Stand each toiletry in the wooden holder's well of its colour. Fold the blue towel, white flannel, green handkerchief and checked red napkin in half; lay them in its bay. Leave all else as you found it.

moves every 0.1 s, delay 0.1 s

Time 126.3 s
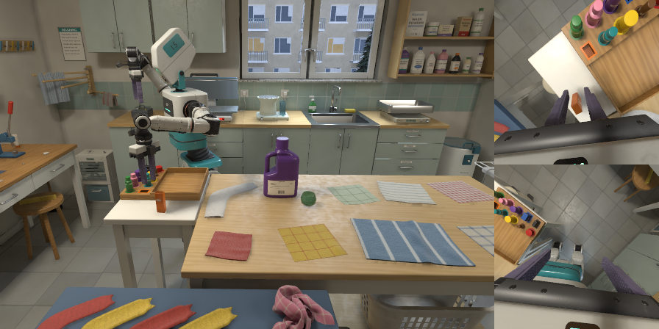C522 R339579698500600500451500587128e325527771 L394641547499600501544500590038e458588585

L520501485500485500500
L518502486500486500500
L515503488500487500500
L510506492500491500500
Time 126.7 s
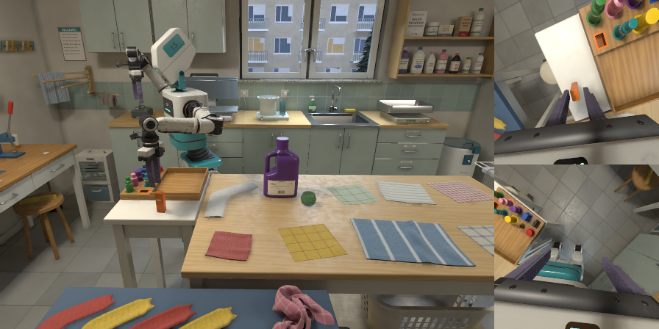C522 R339579698500600500451500587128e325527771 L403642541500600500522500598035e461587586

L506509496500496500500
L503509498
L501507499
L500504500
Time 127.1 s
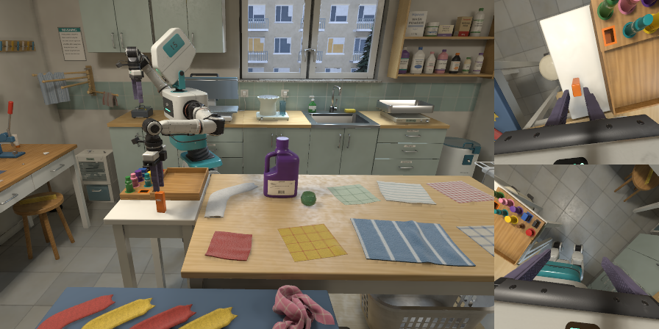C522 R339579698500600500451500587128e325527771 L406645538500600501513499599035e463588586

hold
hold
L500504500
L500509500
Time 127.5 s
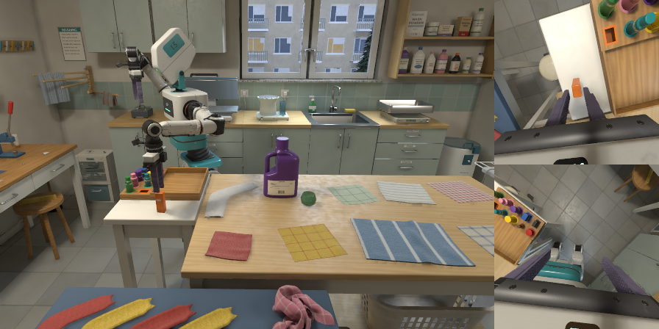C522 R339579698500600500451500587128e325527771 L406646538500600501513500599035e463588586

L500514500
L500518500499499500500
L501518500
L501515501
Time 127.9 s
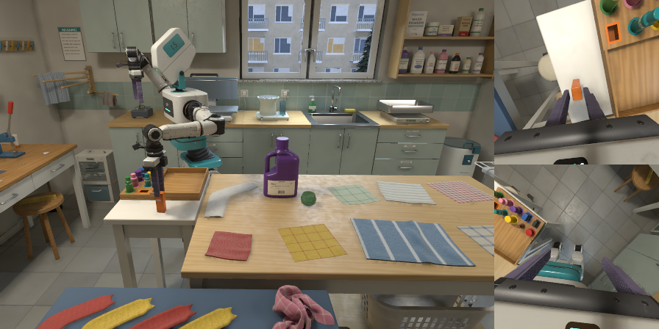C522 R339579698500600500451500587128e325527771 L406652538500600500513500599035e464588587

L500511501
L499507500
L500504500
L500501500
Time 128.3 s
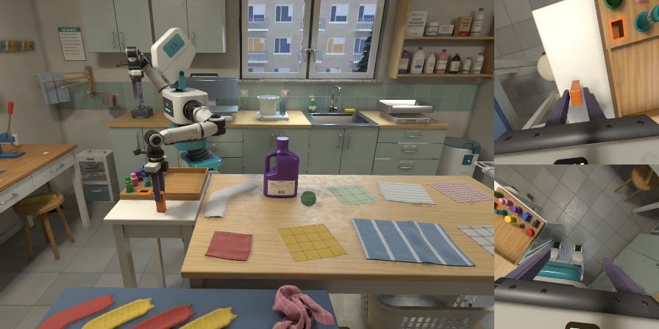C522 R339579698500600500451500587128e325527771 L406657539500600500513500599035e464589587

hold
hold
L500500500500500500497
hold
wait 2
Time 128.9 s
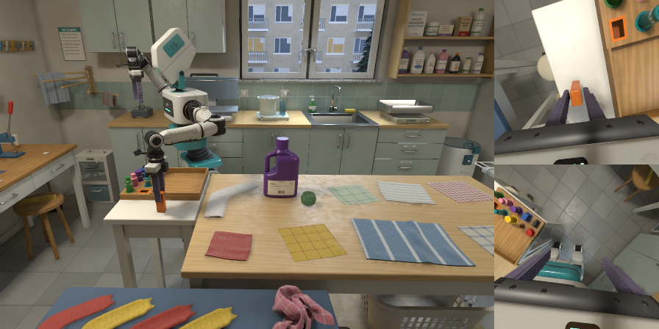C522 R339579698500600500451500587128e325527771 L406658539500600500513500599035e464589587

L500500500500500500497
hold
L500500500500500500497
hold
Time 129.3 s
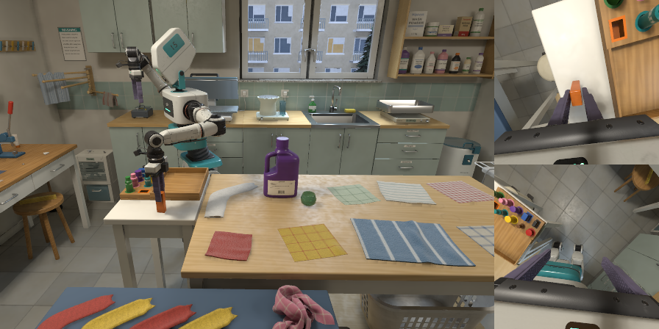C522 R339579698500600500451500587128e325527771 L406658539500600500513500599029e464589587

L500500500500500500497
hold
L500500500500500500497
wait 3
L500495500
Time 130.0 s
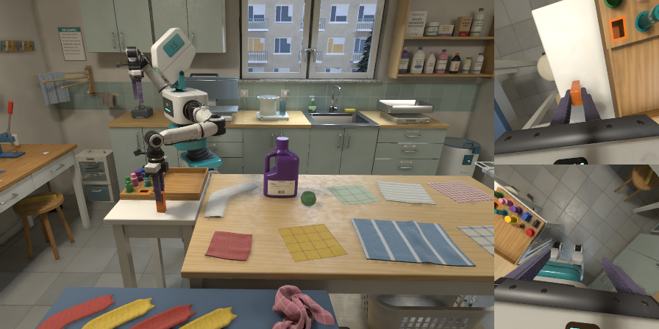C522 R339579698500600500451500587128e325527771 L406658539500600500513500599024e464589587

L500489500
L500480500
L499474501500500499500
L495473505
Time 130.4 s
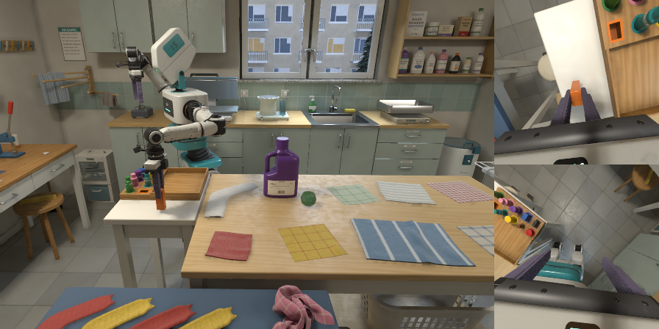C522 R339579698500600500451500587128e325527771 L406653539500600500513500599024e464588587

L490476511500499500500
L484484519500498500500
L478493526501498500500
L475498529501497500500
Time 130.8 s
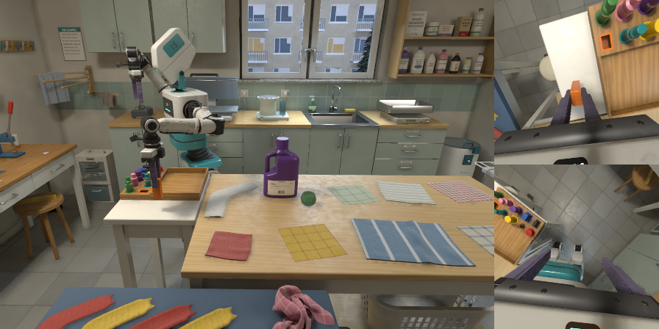C522 R339579698500600500451500587128e325527771 L402643544500600499511501599024e463588586

L474500530500497500500
L474501531500497500500
Re500500501 L474500531501497500500e488497496
L474500530501497500500
